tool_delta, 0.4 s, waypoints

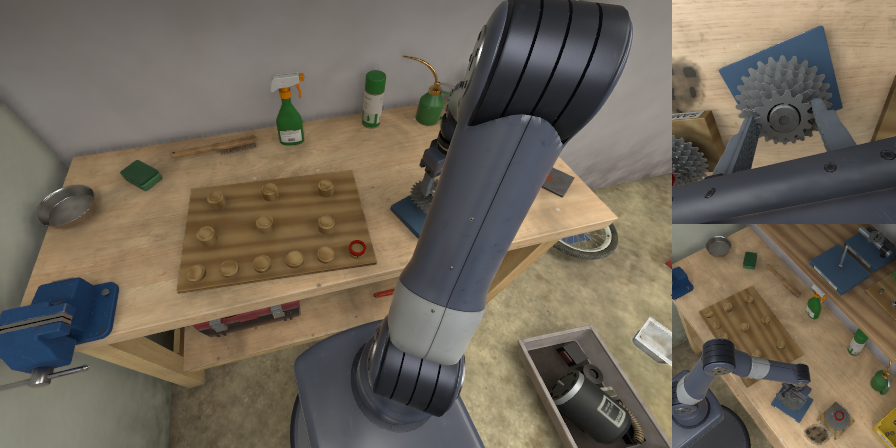R 245 556 504, 0 100 1, -88 0 -48, 57. Camera 668, 0 82 57, 100 0 0

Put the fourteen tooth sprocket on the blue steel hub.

R500500505500500500491
